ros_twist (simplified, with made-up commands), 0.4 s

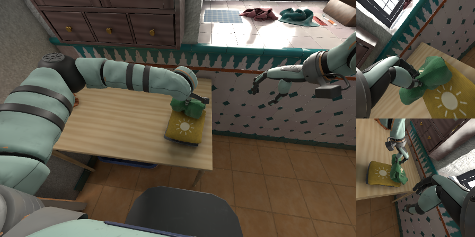R 436 -198 1090, 0 1 -100, 76 65 0, 41, tips 13 12 104, 17 66 105, 3 66 105. L 508 26 960, 2 0 -100, -100 7 -2, 0, tips 9 -30 105, 18 -42 105, 4 -44 107. Base. Head 8 48. Camera 130 10 1369, 57 9 -82, 14 -99 -2

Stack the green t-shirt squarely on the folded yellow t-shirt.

right_twist: {linear: {x: 0.000, y: 0.000, z: 0.000}, angular: {x: 0.00, y: 0.00, z: 0.00}}
right_gripper: {position: 0.041}
right_thumb: {thumb_x: 0.000, thumb_y: 0.000, thumb_z: 0.000}
right_index: {index_x: 0.000, index_y: 0.000, index_z: 0.000}
right_middle: {middle_x: 0.000, middle_y: 0.000, middle_z: 0.000}
left_twist: {linear: {x: -0.039, y: 0.003, z: -0.020}, angular: {x: -0.02, y: -0.22, z: 0.00}}
left_gripper: {position: 0.000}
left_thumb: {thumb_x: 0.000, thumb_y: 0.000, thumb_z: 0.000}
left_index: {index_x: 0.000, index_y: 0.000, index_z: 0.000}
left_middle: {middle_x: 0.000, middle_y: 0.000, middle_z: 0.000}
cmd_vel: {linear: {x: 0.000, y: 0.000}, angular: {z: 0.000}}
head: {pan: 0.00, tilt: 0.00}
